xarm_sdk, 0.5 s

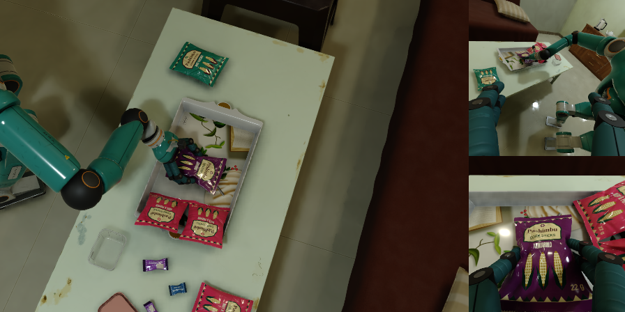R 533 -462 35, 48 -52 -71, -70 -72 5, 69, tips 0 -47 146, 12 39 147, -12 39 147. L 459 93 391, -16 -86 -49, -93 -4 37, 126, tips 0 75 145, 12 -74 147, -12 -74 147. Camera 248 -1094 1704, 22 34 -91, 89 -44 6
right.set_servo_cartesian([533.0, -461.9, 34.5, 175.7, -44.4, -41.2])
right.set_gripper_position(467)
right.move_thumb(0.0, -47.4, 146.0)
right.move_index(11.5, 38.6, 147.0)
right.move_middle(-11.5, 39.2, 146.9)
left.set_servo_cartesian([458.9, 93.1, 391.0, 143.0, -52.3, -56.6])
left.set_gripper_position(850)
left.move_thumb(0.0, 75.2, 145.4)
left.move_index(11.5, -74.1, 146.5)
left.move_middle(-11.5, -74.1, 146.5)

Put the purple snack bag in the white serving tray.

right.set_servo_cartesian([533.0, -461.9, 28.5, 175.8, -44.1, -41.1])
right.set_gripper_position(451)
right.move_thumb(0.0, -46.3, 146.1)
right.move_index(11.5, 36.7, 146.9)
right.move_middle(-11.5, 38.0, 146.9)
left.set_servo_cartesian([458.9, 93.2, 390.9, 142.9, -52.3, -56.6])
